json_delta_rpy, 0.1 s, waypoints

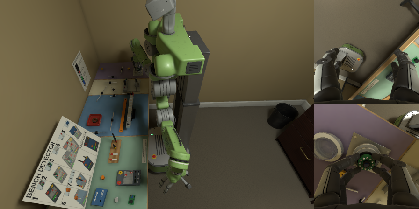R 227 -528 46, 0 0 -100, -36 93 0, 26, tips 19 -23 145, 18 20 144, -18 21 145, -18 -22 145. L 63 549 104, 0 0 -100, 88 47 0, 126, tips 18 74 147, 18 -74 147, -18 -74 147, -18 74 147. Base. Camera 171 799 974, -6 -66 -74, -99 11 -1

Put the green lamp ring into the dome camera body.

{"right": {"position": {"x": 0.0, "y": 0.0, "z": -0.8}, "rotation": {"roll": 0.0, "pitch": 0.0, "yaw": -0.5}, "grip": 0.23, "thumb": {"thumb_x": 0.0, "thumb_y": 0.9, "thumb_z": 0.0}, "index": {"index_x": 0.0, "index_y": 3.5, "index_z": 1.2}, "middle": {"middle_x": 0.0, "middle_y": 1.2, "middle_z": 0.2}, "ring": {"ring_x": 0.0, "ring_y": -2.4, "ring_z": 1.0}}, "left": {"position": {"x": 0.4, "y": -0.4, "z": 0.3}}, "base": {"forward": 0.4, "left": 0.1, "turn_left": 0.0}}
